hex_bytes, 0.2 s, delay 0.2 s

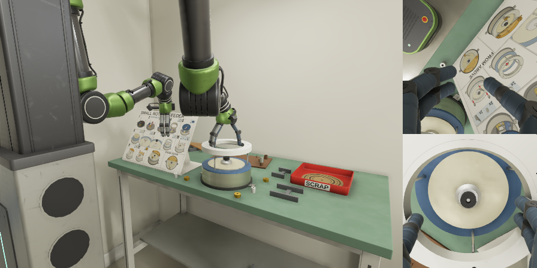R 102 247 985, 0 100 0, -92 0 -40, 116, tips 0 -69 147, 12 64 149, -12 64 149. L -163 216 1092, 0 100 0, 3 0 100, 34, tips 0 26 145, 12 -25 147, -12 -25 147. Base. Camera 409, 0 20 98, 100 1 0

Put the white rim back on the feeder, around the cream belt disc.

7FC7FD81B800800800000800800800800800800800800800800800800800800800BCB800800800800800800800800800800800800
